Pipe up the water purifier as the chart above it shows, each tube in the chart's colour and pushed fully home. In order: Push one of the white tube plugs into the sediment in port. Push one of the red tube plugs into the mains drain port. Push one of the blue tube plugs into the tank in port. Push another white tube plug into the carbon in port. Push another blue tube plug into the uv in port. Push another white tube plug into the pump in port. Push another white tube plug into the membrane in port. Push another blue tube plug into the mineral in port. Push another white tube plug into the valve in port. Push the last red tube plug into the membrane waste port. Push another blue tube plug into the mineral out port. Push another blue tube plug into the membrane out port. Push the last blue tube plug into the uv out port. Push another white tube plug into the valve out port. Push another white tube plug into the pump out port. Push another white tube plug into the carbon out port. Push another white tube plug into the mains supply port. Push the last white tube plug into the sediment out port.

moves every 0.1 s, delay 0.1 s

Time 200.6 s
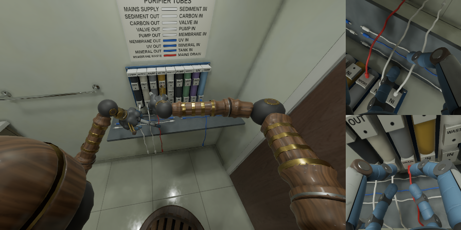C544 R475624409474547584554579473040t500471679i530500679m500530678r470500679e595579329 L449650382529585544476551417025t500523679i643500660m500478679r354500658e382658289 E515544

R566491493501501502500 L565496515509508502500e518495536
R566491493501501502500 L563496516508507502500e521493539
R560492493 L555498517504503502500e522489542
R554493494501501501500 L546500518500499503500
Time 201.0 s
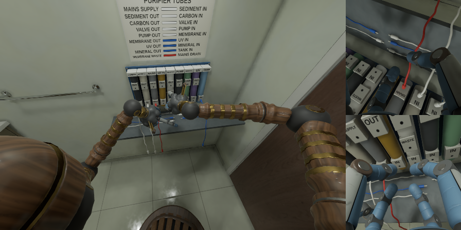C544 R504620406473544586552582474040t500471679i530500679m500530678r470500679e622578316 L478648390531580551465560428025t500523679i643500660m500478679r354500658e390655306 E515544

R551492495501501502500 L539501520496495503500e524477550
R550492494501500502500 L535503524490490503500e521462559
R551492494501500501500 L533505526486487503500e522450562
R552493494501501501500 L533505527483484503500e529445560
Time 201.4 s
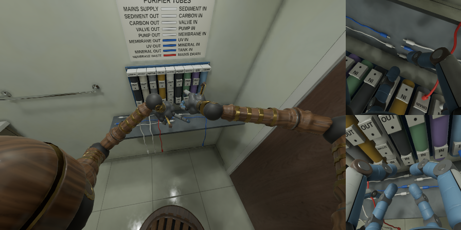C544 R527617403473542587549583475040t500471679i530500679m500530678r470500679e641576300 L496649399523586546468552421025t500523679i643500660m500478679r354500658e400644329 E515544

R553492494501500502500 L532506529481482504500e537444555
R553492494502500502500 L531506529481483504500e541445547
R551492494 L528507527482484503500e542453536
R548492494501501501500 L525508525484485502500e546466526
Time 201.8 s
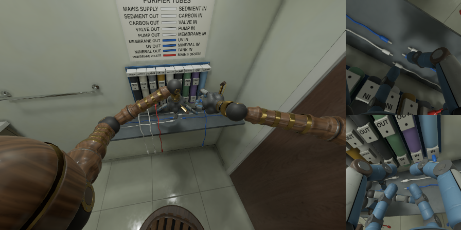C544 R550614401473539588547585477040t500471679i530500679m500530678r470500679e655573281 L510653411507597524488525404025t500523679i643500660m500478679r354500658e415619353 E515544

R550492494501501502500 L520514523486487502500
R553492494501500502500 L515523521489489502500
R546493495501500501500 L508531516493493501500
R531495496 L501534511
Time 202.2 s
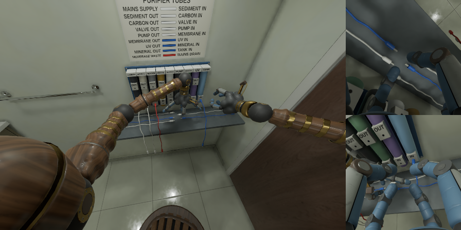C544 R573611398472537589545586478040t500471679i530500679m500530678r470500679e664567261 L520660421500600502509502400025t500523679i643500660m500478679r354500658e435609361 E515544

R515497498 L497530507
R503498499 L495521503
L496511501e501503499
Le501498501
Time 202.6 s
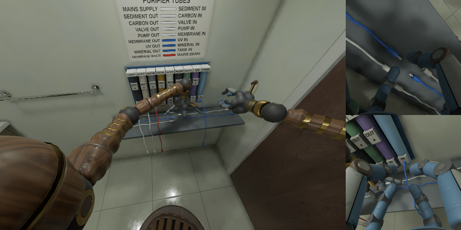C544 R582609397472537589545587478040t500471679i530500679m500530678r470500679e666564254 L521673424499600499511499401025t500523679i643500660m500478679r354500658e439613360 E515544

hold
hold
hold
hold
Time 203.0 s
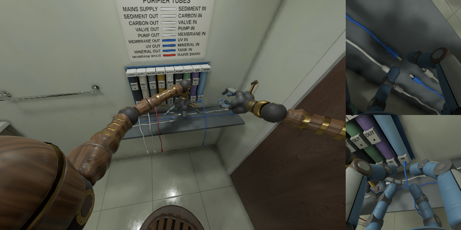C544 R582609397472537589545587478040t500471679i530500679m500530678r470500679e666564254 L520673424499600500511500401025t500523679i643500660m500478679r354500658e439613360 E515544

hold
R497499500 L497500500
R496499500
hold
R498499499
hold
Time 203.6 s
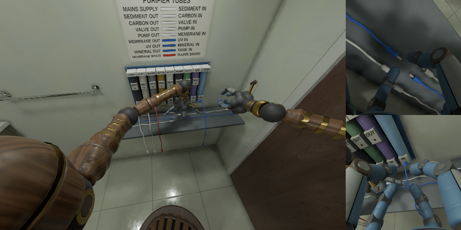C544 R582609397472537589545587478040t500471679i530500679m500530678r470500679e666564255 L520674425500600500511500401025t500523679i643500660m500478679r354500658e438613360 E515544

hold
L501507502503500500500
L503515504505500500500
L504520504506500501500
L504520504505500501500
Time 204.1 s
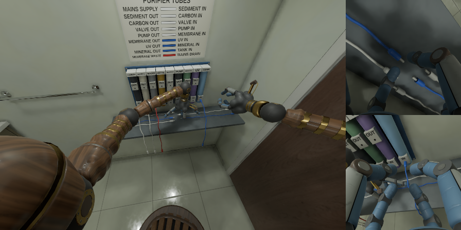C544 R582609397472537589545587478040t500471679i530500679m500530678r470500679e666564255 L521678426499600505511505401025t500523679i643500660m500478679r354500658e439615359 E515544

L502514499502500500500
L500505495498499499500
L499500493495498499500
L499499492494498499500
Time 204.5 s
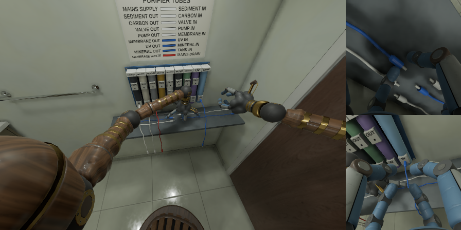C544 R582609397472537589545587478040t500471679i530500679m500530678r470500679e666564255 L522683426499600505512505401025t500523679i643500660m501478679r354500658e440618358 E515544

L499502497496499499500m499500500
L499504502
L499505502
L499505500
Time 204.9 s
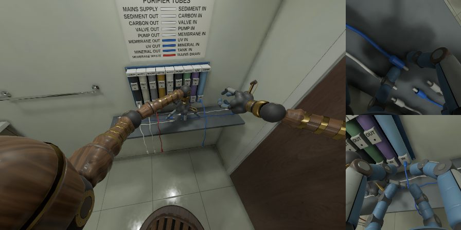C544 R582610397472537589545587478040t500471679i530500679m500530678r470500679e666564255 L522685425500600500513500401025t500522679i643500660m500478679r354500658e442618358 E515544

hold
L499503499
hold
Lm501500500
Lt500498500i502500498m501502500
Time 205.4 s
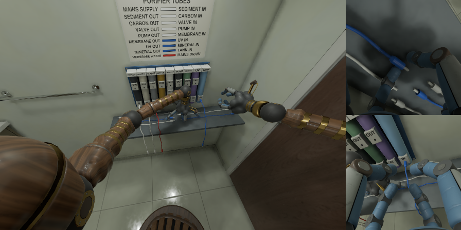C544 R582609398472537589545587478040t500471679i530500679m500530678r470500679e666564256 L522685426500600500513500401025t500522678i643500660m499478679r354500658e442618358 E515544

Lt500496500m501505500
hold
Lt500496501m500504501
Lt500496501m500504501
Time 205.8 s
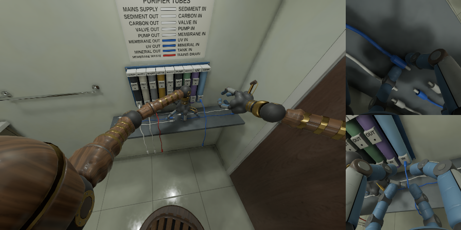C544 R582610398472537589545587478040t500471679i530500679m500530678r470500679e666564256 L522685426500600500513500401017t500518678i642500661m500482678r354500658e442618358 E515544

Lt500496500m500504500
L498503499t500499499m500501499
Lt500493495i502500498m500511493r503500503
Lt500486491i498500501m500521486r508500506
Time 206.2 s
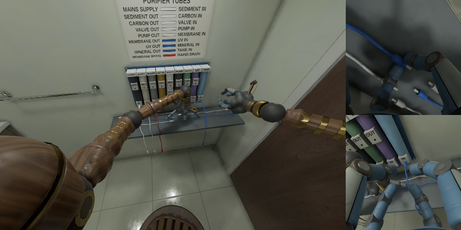C544 R582609398472537589545587478040t500471679i530500679m500530678r470500679e666564256 L523685426500600500513500401011t500515679i642500661m500485679r354500658e442618358 E515544

Lt500481488i495500504m500528481
L498501499t500482489i494500505m500527482r508500506
L498498499i495500504m500526483r508500506
L498494499i496500503r508500505e502493504
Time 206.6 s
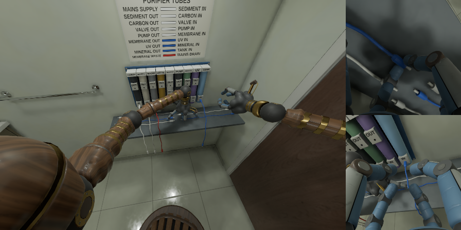C544 R582609398472537589545587478040t500471679i530500679m500530678r470500679e666564255 L522685426500600500513500401008t500514677i634500667m500487677r363500664e442618358 E515544

L499487499r508500505
L499482499i498500501r508500505
L499485499r508500505
L499490499i499500500r509500505
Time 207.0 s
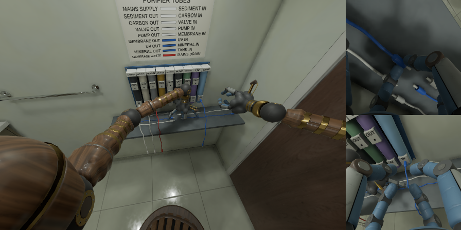C544 R582609397472537589545587478040t500471679i530500679m500530678r470500679e666564255 L522681425500600500513500401008t500514677i630500670m500487677r373500671e441615359 E515544

L499495499i496500502r508500504
Li494500503r506500503
Li493500504r504500502
Li494500503
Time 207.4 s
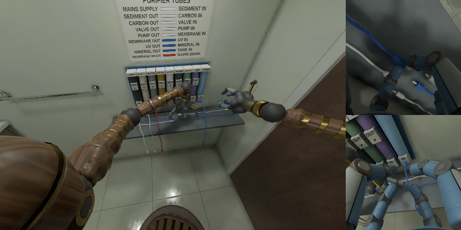C544 R582609397472537589545587478040t500471679i530500679m500530678r470500679e666564255 L522678425500600500513500401008t500514677i626500672m500487677r382500676e441614359 E515544

L499498499i495500503
L499495498
L499490496i497500501
L499483495i499500500
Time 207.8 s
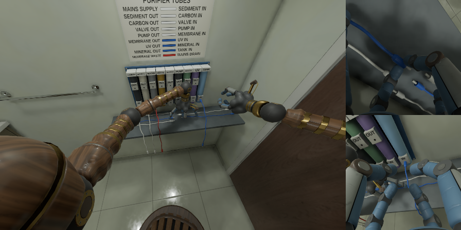C544 R582609397472537589545587478040t500471679i530500679m500530678r470500679e666564255 L522678425500600500513500401008t500514677i620500676m500487677r384500677e441614359 E515544

L499478493500501499500
L499474491503503498500i498500501
L499472489506505496500e483497500
L498471486509507493500e474502497
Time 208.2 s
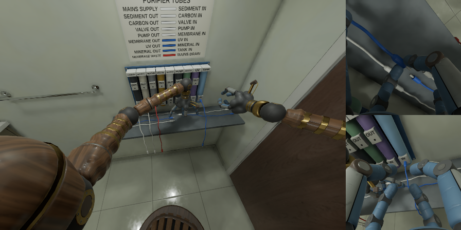C544 R581609397472537589545587478040t500471679i530500679m500530678r470500679e666564255 L523669423501600503511502401008t500514677i618500676m500487677r384500677e438613360 E515544

L497473485512509491500e467509492
L496478484515512488500
L496482483518515486500
L496485483521517485500
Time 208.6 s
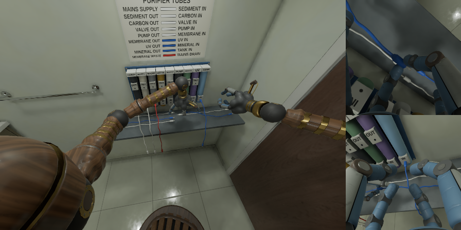C544 R582609397472537589545587478040t500471679i530500679m500530678r470500679e666564255 L523657417516597520498520402008t500514677i616500677m500487677r384500677e422617356 E515544

L496487483522518484500e454536463
L496485483522518483500e456536458
L496479484522518483500e462535455
L497472484522519484500e468529457
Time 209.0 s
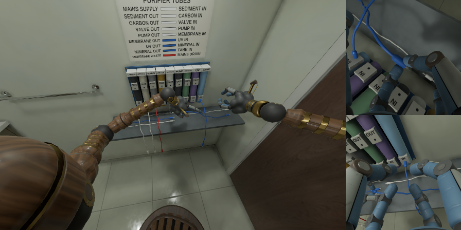C544 R582609398472537589545587478040t500471679i530500679m500530678r470500679e666564255 L522650411547578541483554417008t500514677i616501677m500487677r384500677e401632341 E515544

L498466485522519485500e473522461
L500459486522518485500e476512469
L501453486522518486500e477502479
L501447486522519487500
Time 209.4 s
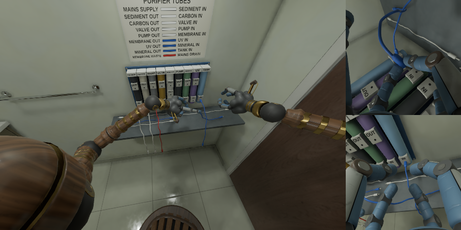C544 R582610398472537589545587478040t500471679i530500679m500530678r470500679e666564256 L523634404574549546479582447008t500514677i616500677m501487677r384500677e388642324 E515544

L501444488521519487500m497525483
L501447490519517488500
L501451491518516489500
R499498497500500501500 L503457491517515488500
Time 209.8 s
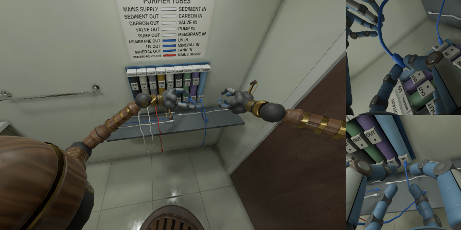C544 R582610398472537589545587478040t500471679i530500679m500530678r470500679e666564256 L525606398593517532487598485008t500514678i616500677m501487677r384500677e379635322 E515544

R497495493500500503500e501508497 L506464493516513487500
R494492488500499505500e502505493 L508474495514511485500e532531498
R492488482499498507500e503499489 L510488496511508483500e542541491
R490485478498498508500 L512501498509506482500e551548483
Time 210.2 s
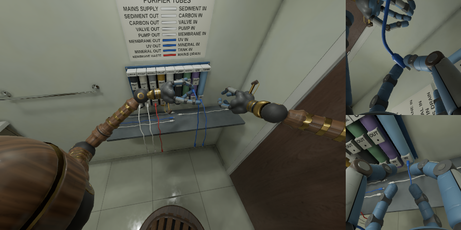C544 R580608395470536589541588478040t500471679i530500679m500530678r470500679e667565253 L527592395598495517503600507007t500514678i616500677m501487677r384500677e385641322 E515544

R488486478498498509500 L513513501505503482500
R487487479499498509500 L513522503502501483500
R486488481499498509500 L513528503501499483500
R483493485498498510500 L514534504500498482500
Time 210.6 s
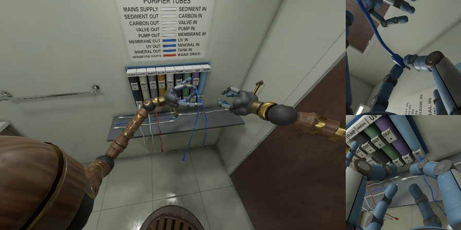C544 R575602386463533587530593477040t500471679i530500679m500530678r470500679e669565247 L532596395594469511529594515007t500514678i616500677m501487677r384500677e408661312 E515544

R480499490498498510500 L515540505498497481500e552527470
R476507498498498510500 L515539505497497483500
R472514506498498509500 L512533505498497486500
R474517510499498508500 L508524504498497489500
